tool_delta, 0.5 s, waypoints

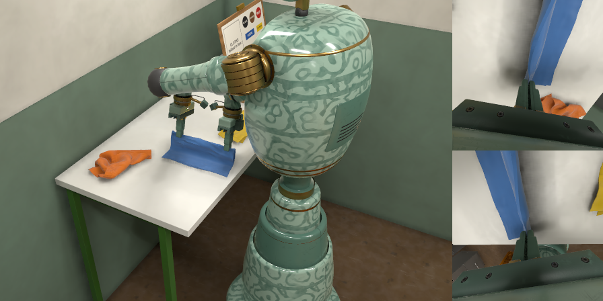R 2 1010 1472, -12 97 -22, 44 25 87, 2. L -179 1011 1566, -12 97 -22, -43 -24 -87, 2. Base. Camera 1075, 0 57 82, 100 0 0

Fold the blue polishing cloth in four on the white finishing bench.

R498539520508500500503 L503460520491500500498 B500500500
